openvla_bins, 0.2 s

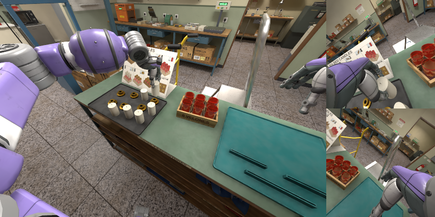R 380 -37 317, 0 70 72, 33 -68 66, 96, tips 15 -12 123, 21 106 124, 4 106 125, -13 107 122. L -41 -134 567, 0 70 71, -32 68 -66, 38, tips 15 -19 124, 24 -72 125, 6 -72 125, -10 -42 56. Base. Camera 509, 0 -70 -72

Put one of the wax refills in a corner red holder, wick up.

128 128 128 128 128 128 255 128 128 128 128 128 128 128 128 128 128 128 128 128 128 128 128 128 128 63 128 128 128 128 128 128 128 128 128 128 128 128 122 109 107
